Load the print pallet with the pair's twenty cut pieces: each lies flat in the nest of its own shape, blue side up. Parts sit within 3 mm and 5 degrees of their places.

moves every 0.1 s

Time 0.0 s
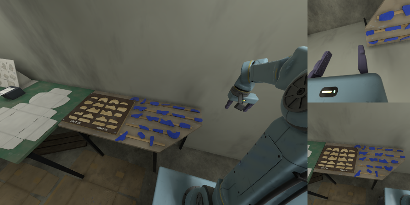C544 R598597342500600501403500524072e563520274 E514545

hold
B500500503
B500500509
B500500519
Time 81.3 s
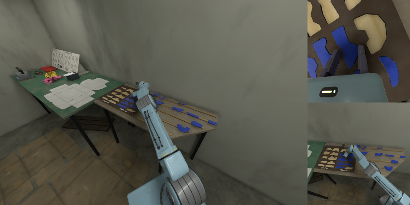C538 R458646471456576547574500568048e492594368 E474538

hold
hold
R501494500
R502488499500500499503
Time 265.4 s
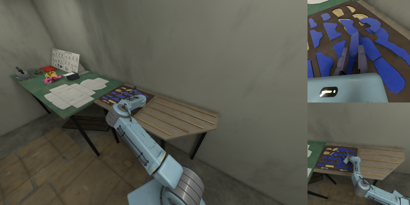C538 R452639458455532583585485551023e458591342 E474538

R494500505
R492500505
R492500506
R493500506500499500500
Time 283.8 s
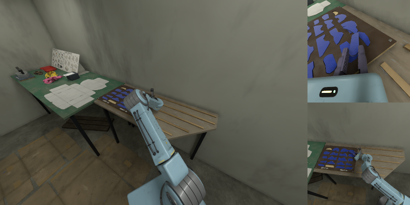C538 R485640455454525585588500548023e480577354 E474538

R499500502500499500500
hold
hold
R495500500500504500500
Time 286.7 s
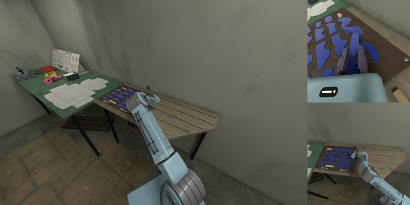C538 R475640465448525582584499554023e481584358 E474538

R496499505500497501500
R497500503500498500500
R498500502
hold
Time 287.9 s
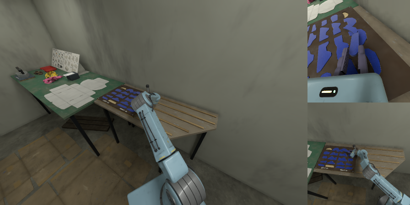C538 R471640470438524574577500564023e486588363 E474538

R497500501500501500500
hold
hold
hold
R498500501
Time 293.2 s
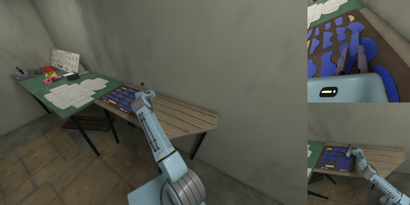C538 R460638475434525571573500568023e485593364 E474538

R499505501
R498504501
R498502501
R494502501500501500500
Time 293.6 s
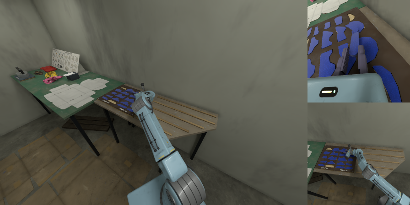C538 R459640475434525571573500568023e485595365 E474538

R491501501500502500500
R490500500500504500500
R492500499500505500500
R496500500500504500500
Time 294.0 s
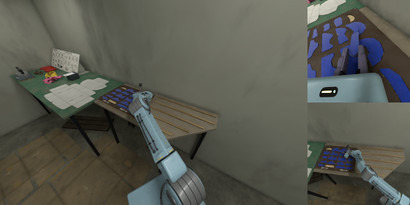C538 R455640475438525574577500564023e482595363 E474538

R499500500
hold
hold
R496500500500502500500
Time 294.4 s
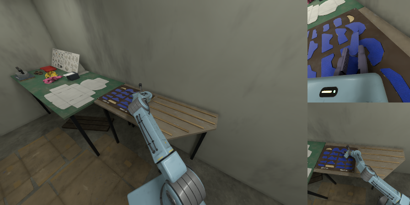C538 R455640475439525575577500563023e481595363 E474538

R492500501500504500500
R491501500500505500500
R493500500500504500500
R496500500500503500500
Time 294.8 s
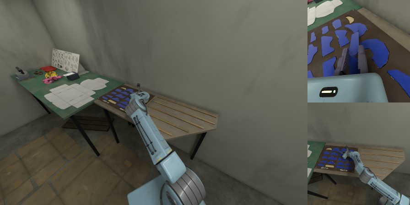C538 R451640475444525579581500558023e477596361 E474538

R499500500
hold
hold
R497499502500499500500
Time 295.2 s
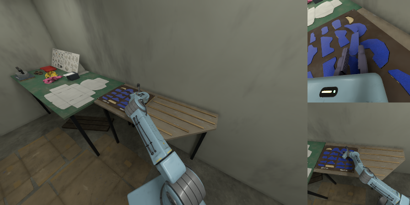C538 R451640475444525579582500558023e477596360 E474538

R494499504
R493500503500501500500
R493500500500503500500
hold
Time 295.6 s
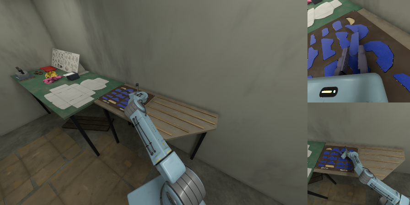C538 R449640476445525580582500557023e476597360 E474538

hold
hold
R500500500
R499500500500501500500
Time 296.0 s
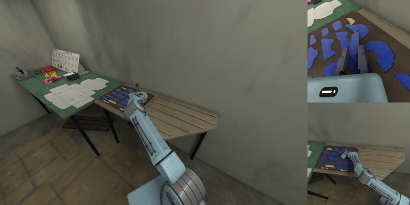C538 R448640476446525580583500556023e475597360 E474538

R494500500500504500500
R490500500500508500500
R489500500500508499500
R491500500500506500500
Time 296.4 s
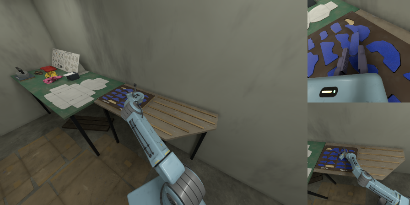C538 R445640476454526585588500548023e471598357 E474538

R495500500500503500500
hold
hold
hold
R499499497500505500500
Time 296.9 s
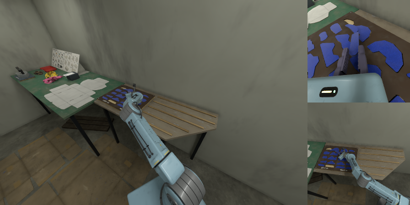C538 R444640476455526586589500546023e470599356 E474538

R498499495500510500500
R493500494500511500500
R492501497500512500500
R489500501501511500500
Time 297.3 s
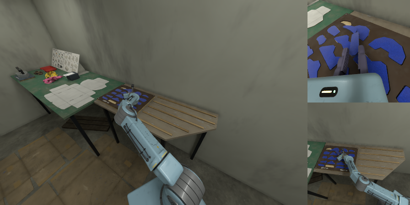C538 R442640475467526591594500534023e463601351 E474538

R488500502501509500500
R491501503500505500500
R495500503
hold
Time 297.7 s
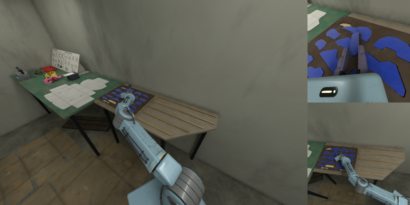C538 R438640476477525594597500524023e460606350 E474538

hold
hold
hold
R498500502
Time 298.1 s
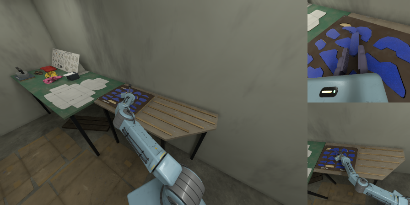C538 R438640476477525594597500524023e461606350 E474538

R497499505
R498500506
R498500504
hold
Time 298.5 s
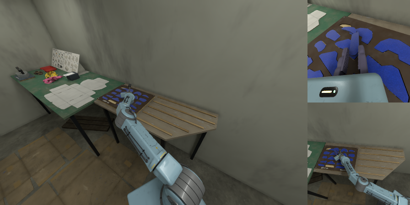C538 R437640478477525594597500524023e462607352 E474538

hold
hold
R498500503500499500500
R497500506500497500500
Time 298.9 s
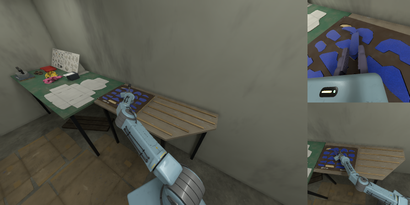C538 R436640478476525594597500524023e463607353 E474538

R497500506
R497499503
R497500502
hold
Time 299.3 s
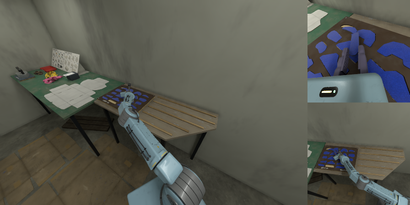C538 R435640480475525593596500526023e466608355 E474538

R500500500
hold
hold
R502500500500497500500
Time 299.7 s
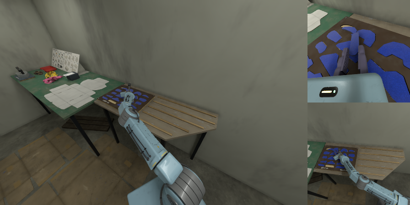C538 R435640480474525593596500526023e466608355 E474538

R503500499500494500500
R501500501500495500500
R497501503
R496501504
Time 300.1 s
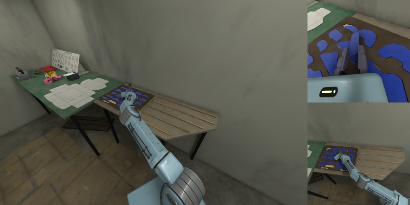C538 R435640481469525592595500532023e468607357 E474538

R496500503
R497500503
R498501502
R499500501
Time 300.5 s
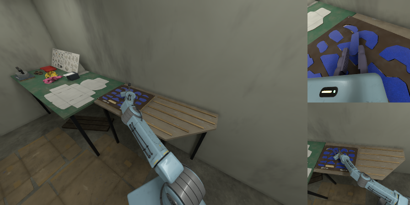C538 R434640482469525592595500532023e470608358 E474538

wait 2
R500500500
hold
R499500501500499500500
R499500503
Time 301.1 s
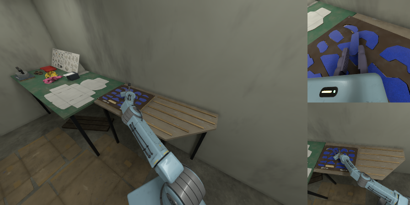C538 R433640482469525592595500532023e470609359 E474538

R499500504500498500500
R498500505500497500500
R499500504500497500500
R499500503500498500500
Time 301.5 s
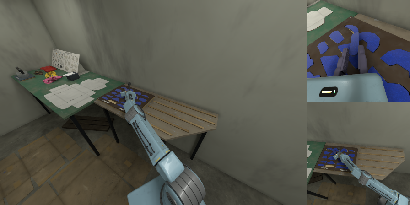C538 R433640484466525590593500536023e474610362 E474538

hold
hold
hold
R505500501500495500500
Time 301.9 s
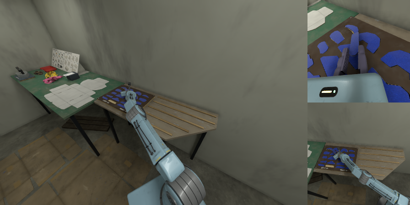C538 R433640484465525590593500536023e475610362 E474538

R509500503500489500500
R511500504500487500500
R508500504500487500500
R506500506500487501500
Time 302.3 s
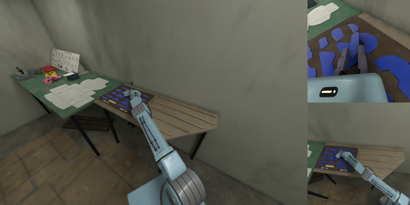C538 R436640486450525583586499552023e484608367 E474538

R505501508499488500500
R500502506
R495501503500499500500
R492500501500503501500
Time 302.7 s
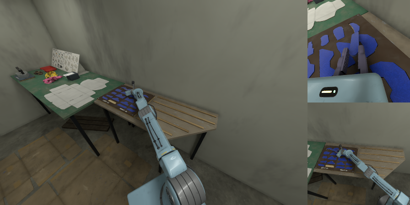C538 R436640488442526577580500560023e491618372 E474538

R494500500500505500500
R496499499
hold
hold
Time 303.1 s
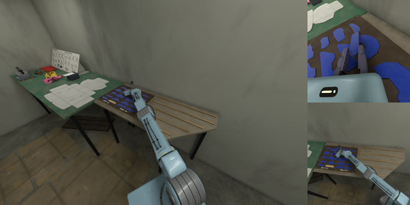C538 R434640488445526580583500556023e489618371 E474538

hold
R499500498501504500500
R498500495501508500500
R496499493500509500500
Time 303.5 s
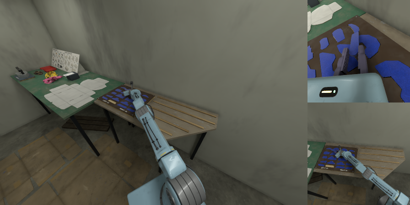C538 R434640487450525583586499552023e486613369 E474538

R496500495499510500500
R494501497500511500500
R492500497500510500500
R492501499500507500500
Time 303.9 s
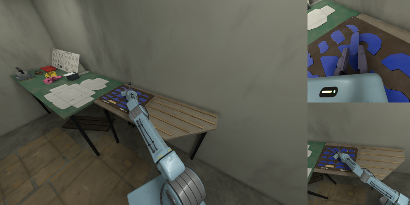C538 R432640485463525589592500539023e478612364 E474538

R495500501
hold
hold
hold
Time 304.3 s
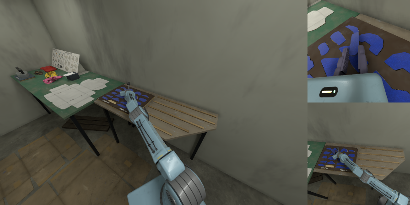C538 R430640485465525590593500536023e478614365 E474538

hold
R500494500
R499490499
R500492494
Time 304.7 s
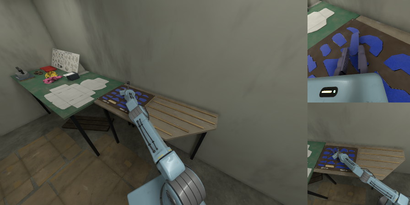C538 R430637485465525590593500536023e478612365 E474538

R503494490500501499500
R506491488500503499500
R508491486500503500500
R510495479501504500500
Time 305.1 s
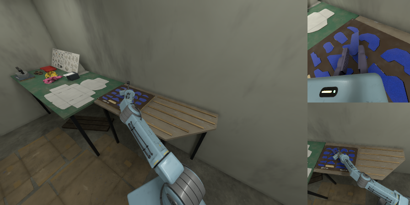C538 R432635480467525591594499534023e469604357 E474538

R512496473502505500500
R513495468502506500500
R517497463501507499500
R519497457502507499500
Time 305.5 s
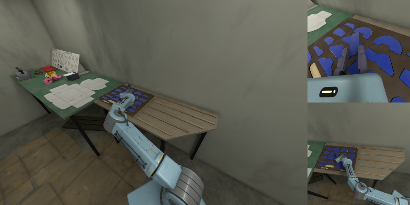C538 R440633464476523594597498525023e453599340 E474538

R521498452503508500500
R523498448503509500500e470497450
R524498445503509499500
R524499445503509499500
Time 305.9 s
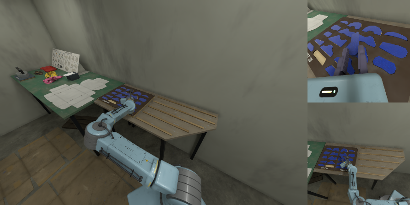C538 R450632441487519597599498514023e441597319 E474538

R523499445504509500500
R524499444505509500500
R523499445505509500500
R524499444505509500500e487516448
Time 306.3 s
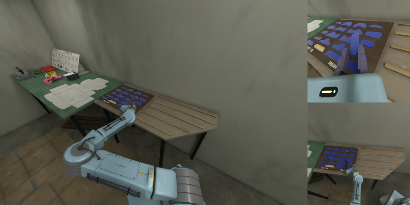C538 R459631420498513599600498503023e432602296 E474538

R524499444505508500500
R524500445505508500500
R522512448506507500500
R519528454505506500500
